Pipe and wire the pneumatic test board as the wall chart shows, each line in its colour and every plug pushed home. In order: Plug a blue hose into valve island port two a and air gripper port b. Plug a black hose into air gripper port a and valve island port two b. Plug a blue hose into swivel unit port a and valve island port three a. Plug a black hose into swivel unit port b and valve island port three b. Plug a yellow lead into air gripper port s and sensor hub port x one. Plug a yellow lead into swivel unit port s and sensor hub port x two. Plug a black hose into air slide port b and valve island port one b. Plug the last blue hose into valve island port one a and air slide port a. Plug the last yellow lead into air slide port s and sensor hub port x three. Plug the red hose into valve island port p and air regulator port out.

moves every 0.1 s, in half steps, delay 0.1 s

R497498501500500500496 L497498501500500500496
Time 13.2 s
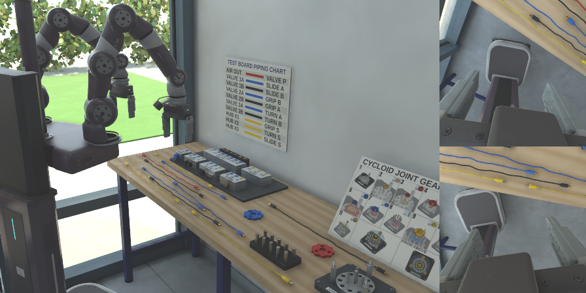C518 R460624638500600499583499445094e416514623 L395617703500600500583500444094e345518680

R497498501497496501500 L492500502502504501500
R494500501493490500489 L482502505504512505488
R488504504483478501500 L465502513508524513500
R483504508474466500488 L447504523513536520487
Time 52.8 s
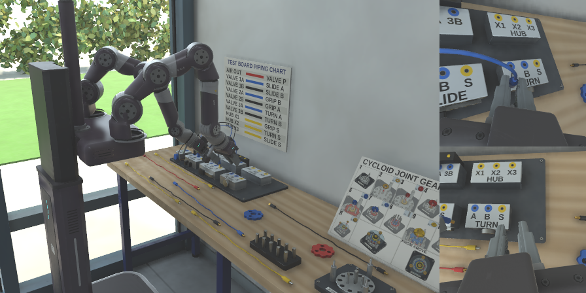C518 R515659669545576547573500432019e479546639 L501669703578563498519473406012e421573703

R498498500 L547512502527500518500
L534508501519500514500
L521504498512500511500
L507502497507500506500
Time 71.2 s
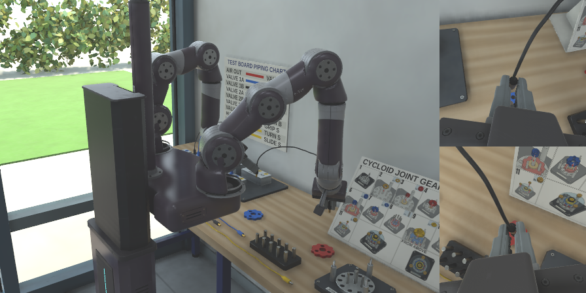C518 R583652558522577560594500466011e557540522 L532650631573566517521501402011e482544617

B498555500
B497558500
B497563500
B498567500
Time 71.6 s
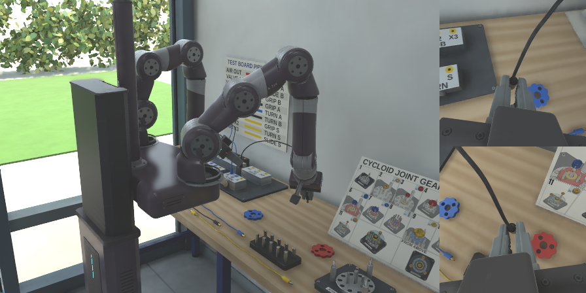C518 R566653579522577560594500466011e539540546 L515650652573566517521501402011e463544641

B498569500
B497570500
B497570500
B497571501
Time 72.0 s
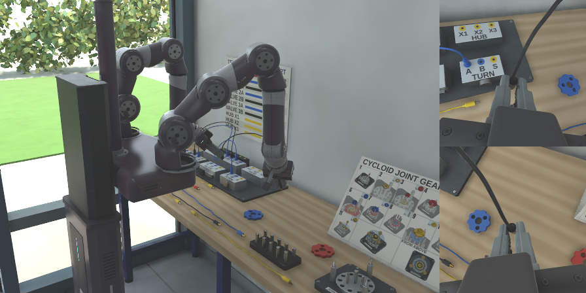C518 R550653601522577560594500466011e525540564 L499650673573566517521501402011e449544659

B497568501
B497567500
B497564500
B498560500
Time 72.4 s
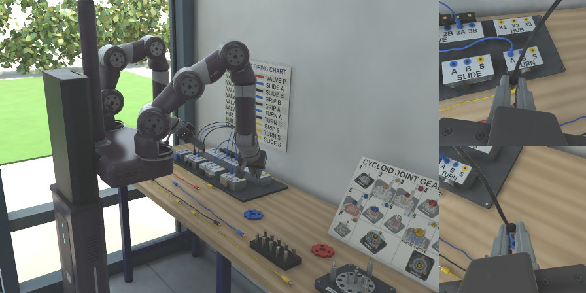C518 R531652625522577560594500466011e506540588 L480650697573566517521501402011e430544683

B498556500
B498551500
B498545500
B498539500
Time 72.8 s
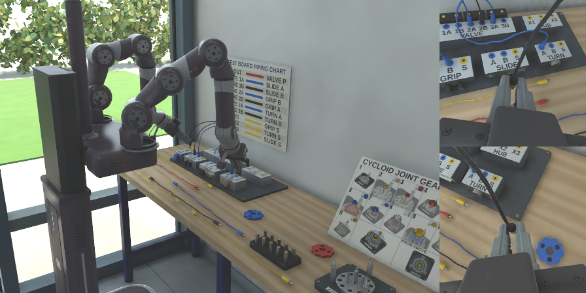C518 R514652647522577560594499466011e487540612 L463650719573566517521501402011e411544706

B499534500
B499526500
B499518500
B500511500
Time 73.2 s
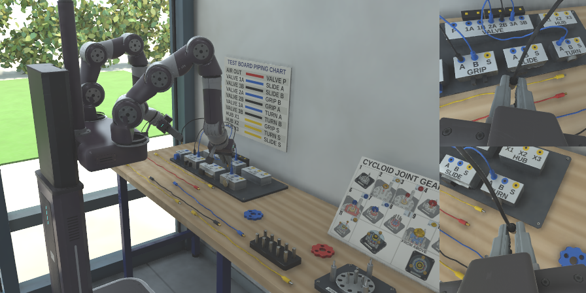C518 R505652657522577560594499466011e480540621 L454650730574566516521501402011e404544716

hold
hold
hold
hold
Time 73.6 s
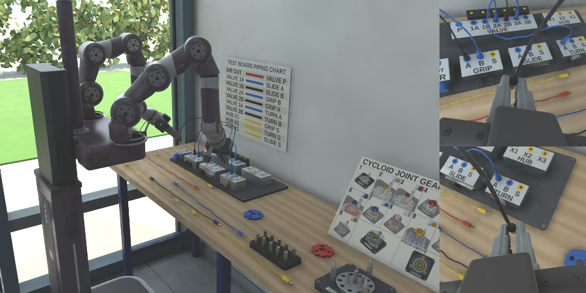C518 R504653659522577560594500466011e479540622 L453650731573566517521501402011e403544717

hold
R501502506500498500500 L507502489
R507508514500496500500 L520506476
R516516522500494500500 L537512455
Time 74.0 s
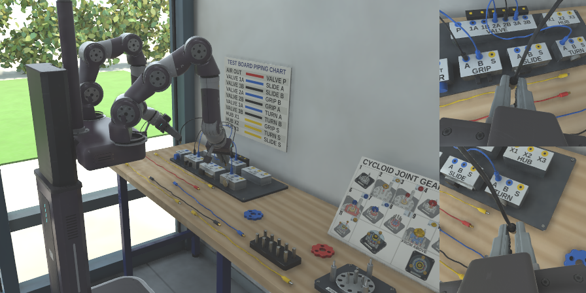C518 R505653659522577560594500466011e480540622 L454650730573566517521501402011e404544716

R524522530500492500500 L551516436
R527524535500490498500 L560518425
R528526539500490498500 L565518420
R530526542502490500500 L560518423
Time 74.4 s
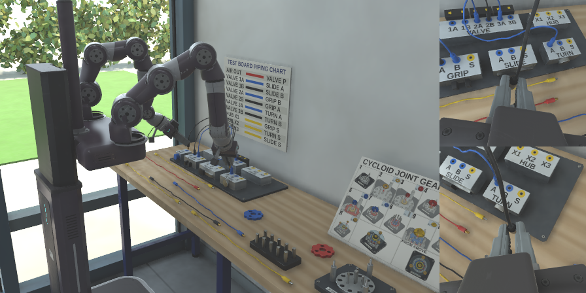C518 R510658665518577561596500473011e483546627 L466654717573566517522501402011e413548705

R533524542502492500500 L552516432
R544524551500494498500 L537512453
R554524559500496498500 L517508477
R563520567 L502502498
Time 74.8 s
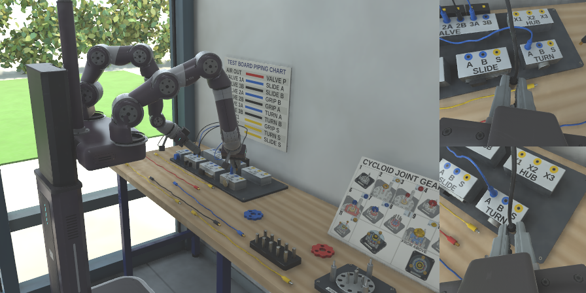C518 R518664675513577563598501479011e487554633 L477658703573566517522501402011e419553693

R566520570 L492502508
R568520573 L486502515
R561518575 L483500521
R535512573 L475500531
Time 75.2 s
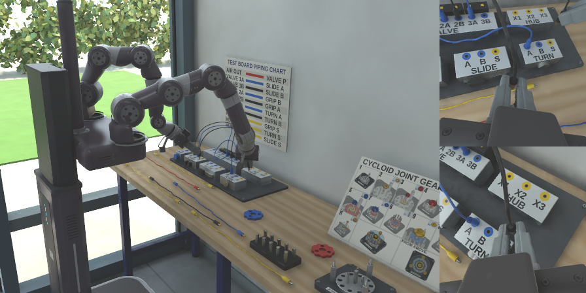C518 R533670690512577563598501480011e490567641 L477659704574566516521500402011e420554693

R508506574 L468500544
R488502573 L461498553
R475502572 L456500558
R472502571 L456500560
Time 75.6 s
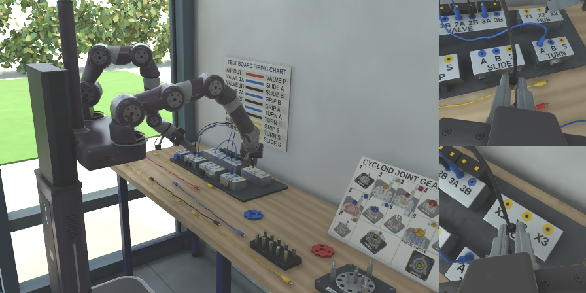C518 R536673706513577562598500480011e489575650 L471659713573566516521500402011e417553701

R469502573 L456498560
R469502573 L455498562
R469500573 L455500562
R470500571 L458500558
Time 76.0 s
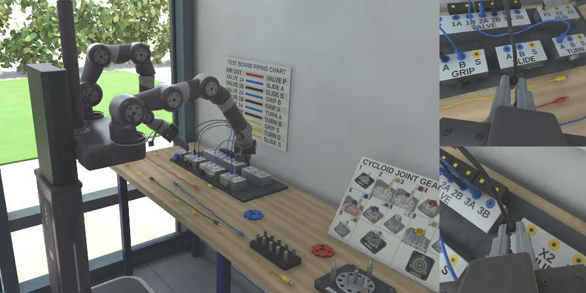C518 R531674722513577562598500480011e484578660 L461659727573566516521500402011e412553714

R473500564502500498500 L461500553
R479500547 L471498539
R488498528 L481498522
R493498511 L490498510
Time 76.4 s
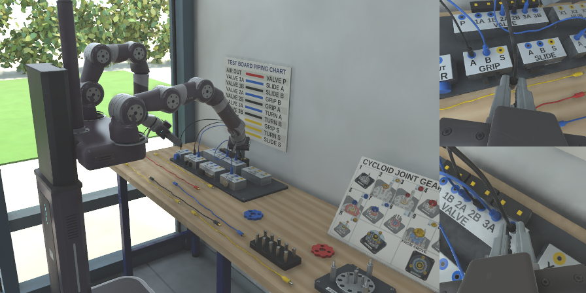C518 R525675737513577563598500480011e478583667 L452659739574566516521501402011e405553726

R498498502
hold
hold
R498506498500500502500
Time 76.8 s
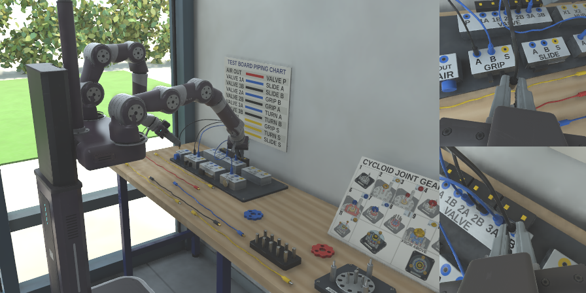C518 R525675738513577563598500480011e478583668 L452659740573566517521501402011e405553726

R500514498
R500516498
R498516498
R499514496
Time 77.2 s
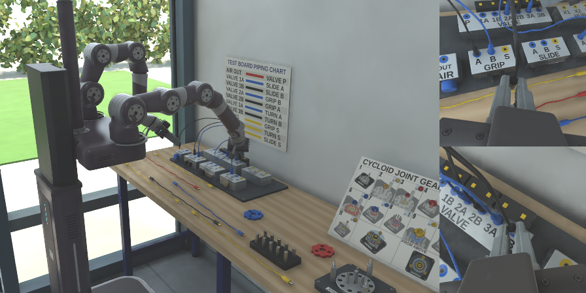C518 R525678738512577562598501480011e478586668 L452659740573566517521501402011e405553726

R497512493
R497510493
hold
hold
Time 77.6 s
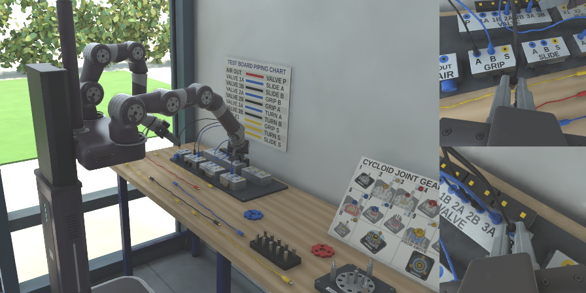C518 R525680738513576563598500480011e479588668 L451659740573566517521501402011e405553726

L500498498
R497504495
R497512493
R496520491
R496526489
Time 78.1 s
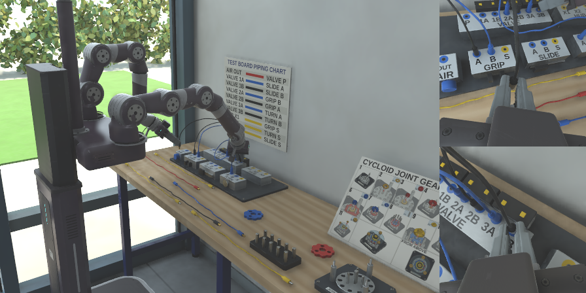C518 R525680737513576564598500480011e479589667 L452659740573566517521501402011e405553726

R496530489
hold
hold
R497512493
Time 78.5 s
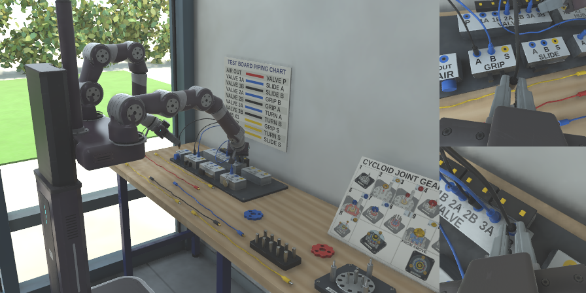C518 R525682737513575564598500480012e479591667 L451659740573566517521501402011e405553726

R497502495
R497500497
hold
hold
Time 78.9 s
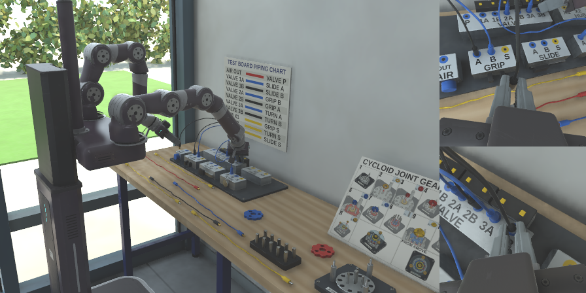C518 R525682737513577563598501480012e479590668 L452660740573566517521501402011e405553726

hold
R497500495500500500510
R497500495500500500507
R498496498 L498498498500500498500
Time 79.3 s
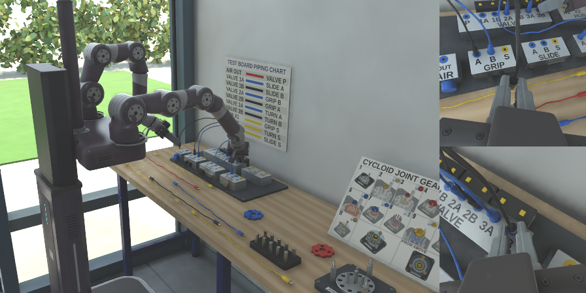C518 R525682737513577563598500480022e479590668 L452659740573566517521501402011e405553726

R497484493 L498498500497500495500
R497472485 L498500502491500494500
R501458469 L498500502484500488500
R507450450 L502500498477500483500
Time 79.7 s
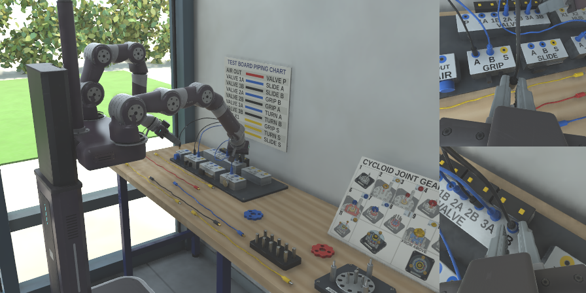C518 R525679736513577563598500480019e479586667 L452660740575564515521497402011e404554728

R521456427 L516502485475500482500
R535472409 L534504469477500483500
R542484403 L554506451483500486500
R547488402 L565508439484500488500
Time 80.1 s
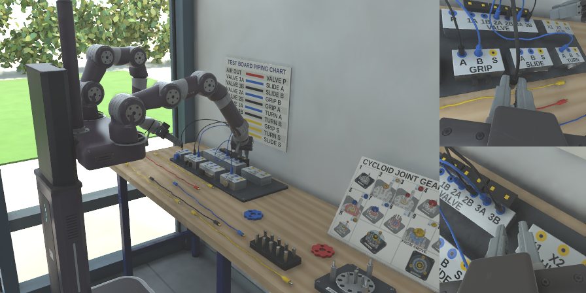C518 R529671721513576563598500480019e483574659 L455660737583556504520478405011e405560732

R545488401498500500500 L570510436486500489500
R543488401 L570510436486500489500
R528486404498506500500 L568508435490500491500
R505484405500516502500 L568508435
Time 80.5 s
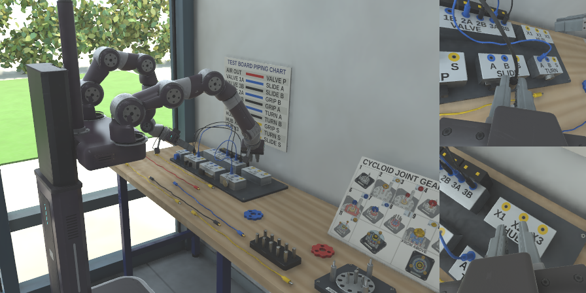C518 R539668700513577563598500479019e489571646 L471663724587549498518465408011e417566722

R480480409500526500500 L568506435502502500500
R454478412500536500500 L568506435505500503500
R441478415500540502500 L565504439507500506500
R435478416498542502500 L565506439509500506500
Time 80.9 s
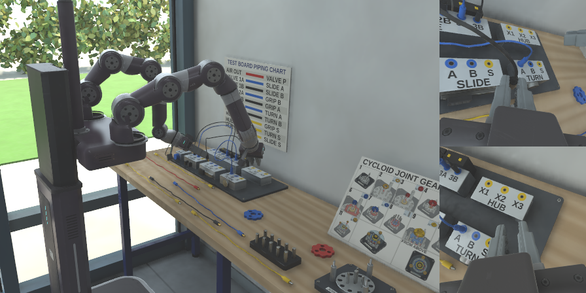C518 R536664681525576560592500461019e488559636 L487665709588548498517465408011e425570708

R439480425498540502500 L564506443510500509500
R446484432498534502500 L565506447512500509500
R462488450498524502500 L564510463518500512500
R479492473500514500500 L560512481523500517500
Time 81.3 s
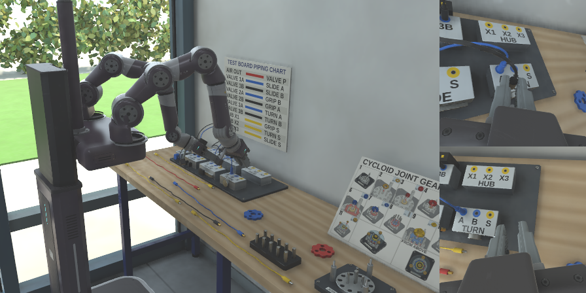C518 R524660664541576550577500436019e482548631 L502667697585553502519473406011e430571695

R490498491 L554514496526500520500
R496498499 L551514503528500521500
L538510503523500515500
L522504501514500509500
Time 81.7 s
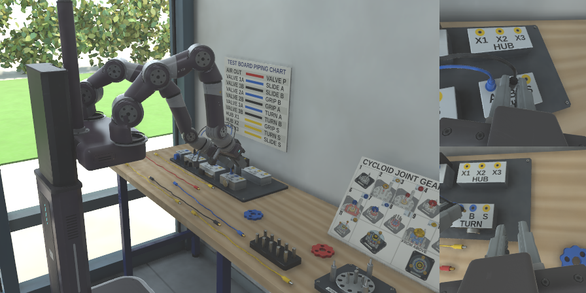C518 R521659661544576547573500432019e481547630 L515671695577563513521494402011e435575689

L510500500507500506500
hold
hold
hold
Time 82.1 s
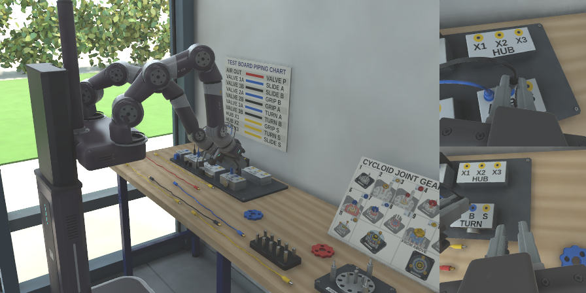C518 R521659660544576547573501432019e481547630 L519672695574566517521501402011e437577687

hold
R498498502
R497498503 L496498501
hold
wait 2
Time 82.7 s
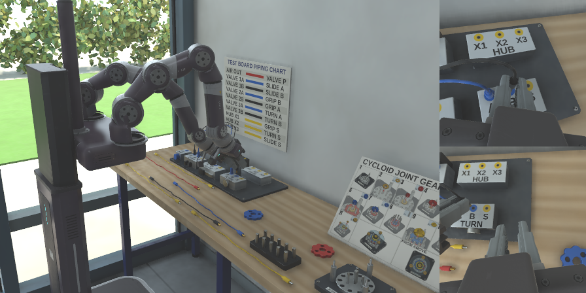C518 R521659661544576547573501432019e481547630 L519672695574566517521501402011e437577687

L496508501498500500500
L494520501
L496520501
L498516500
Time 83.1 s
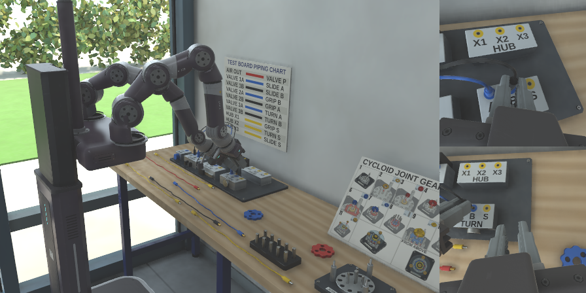C518 R521659661544576547573501432019e481547630 L518675695574566516521500402011e437579687

L496514499
L494512501
L494510501
hold
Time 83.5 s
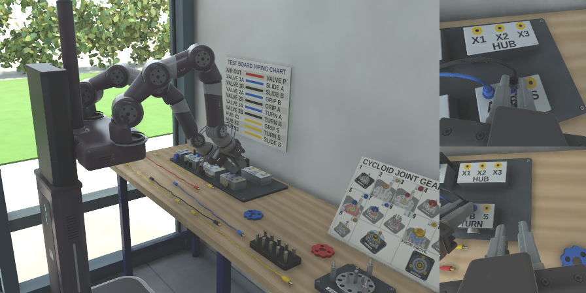C518 R521659661544576547573501432019e481547630 L519677695575565516521500402011e437582687

L496508501
hold
L496506501
L494514501
L492522500
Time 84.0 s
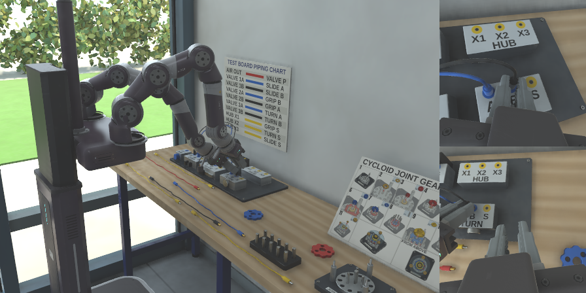C518 R521659661544576547573501432019e481547630 L518677695574565516521500402011e437582687

L490526500
L490530500
hold
L494520501
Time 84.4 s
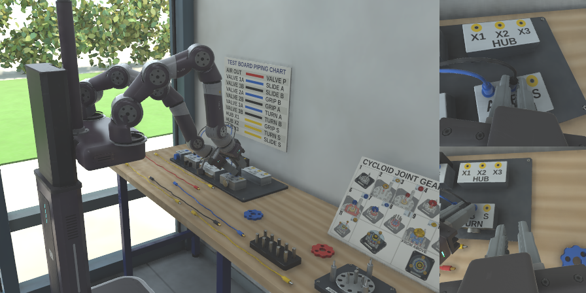C518 R521659661544576547573501432019e481547630 L518679695576563517522500402011e437585687

L494512501
L496502501
L496500501
hold
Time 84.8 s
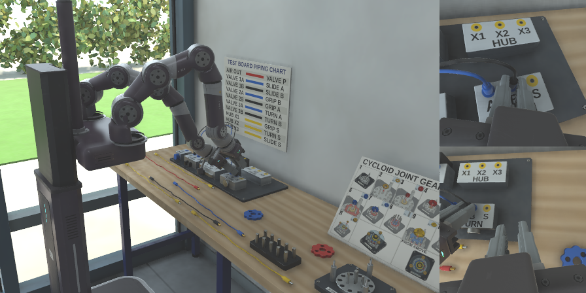C518 R521659661544576547573501432019e481547630 L518679695575565516521500402011e437584687

hold
L496500501500500500510
L496500501500500500508
hold
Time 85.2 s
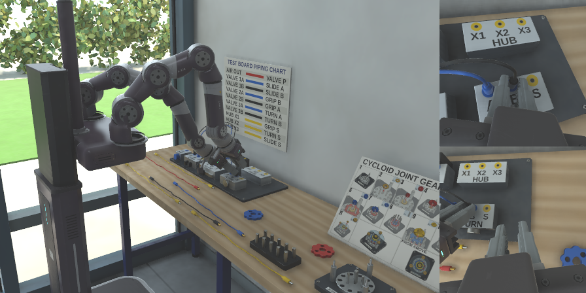C518 R521659661544576547573501432019e481547630 L518679695574565516521500402021e437584687

hold
R490498500496498501503 L494490499
R480502499490494506500 L488478497
R466504498481486510506 L477466495500504502500
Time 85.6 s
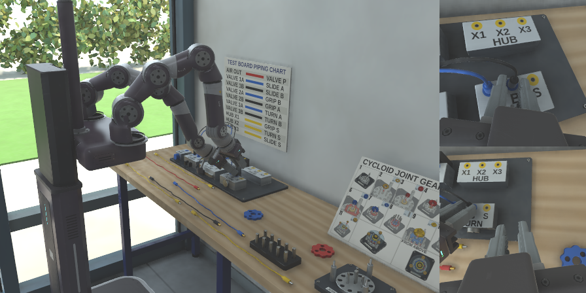C518 R521659661543577547573500432022e480546630 L518679695574565516521500402019e437583687

R449508497471478512500 L463454492499510504500
R438508494462472514506 L456456488500520508500
R432508493460468515500 L452468485505532513500
R432508493458468515506 L447480490508540518500
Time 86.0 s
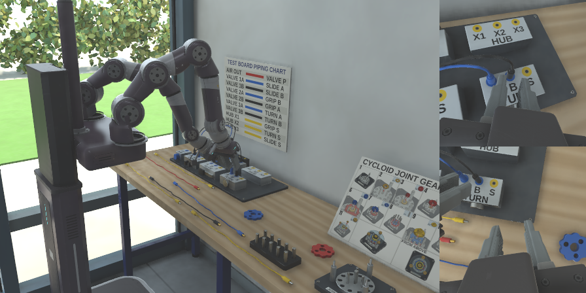C518 R511661660529589535583494445034e476542634 L511670693573568510513501401019e434571688

R436508492457468511500 L445488498512540521500
R432510491455468510507 L441494509516540522505
R428508490455470510500 L435500522517540522500
R426510490453470510503 L431504532517538522504
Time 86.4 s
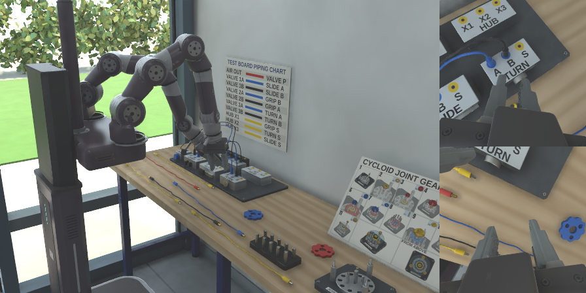C518 R495663658514599506596488473047e468539646 L498667693562578496479511403024e429560695

R427514488451470507500 L426506537519538523500
R431518488451470507500 L421508542523536526504
R435522489454470506500 L418508545525532526500
R437524490456468504500 L415506548523526526506
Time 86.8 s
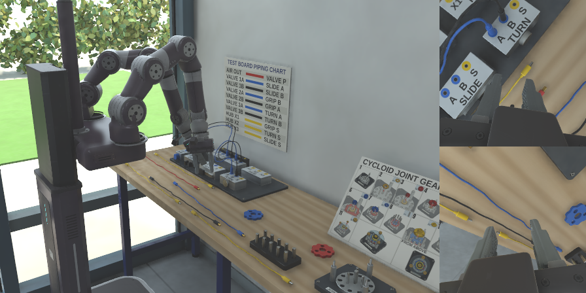C518 R482666656511597477599488497050e462543657 L484668700548588494454519413032e427555700

R437524490456466502500 L406506555522520528500
R437522490457464499500 L398508559522510530506
R439522490458464497500 L396508561522502528500
R454516494468472497500 L416504547517498522500
